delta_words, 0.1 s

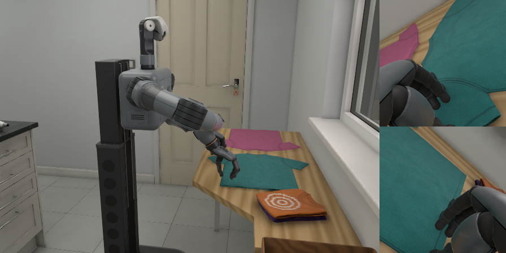R 163 563 1309, 1 100 0, 99 -1 -16, 28, tips 17 25 123, 26 69 125, 6 69 124, -15 70 121. L 143 566 1602, -1 100 -1, -93 -1 -36, 32, tips 17 -23 123, 26 -71 125, 6 -72 125, -15 -71 121. Base. Camera 614, 0 26 97, 100 0 0

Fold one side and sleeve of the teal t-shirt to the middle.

R left 1 down 6 close 1t500500501i500500500m500500500r500500500 L left 3 down 5 away 1 tipaway 0 open 1t500500500i500500500m500500500r500500500
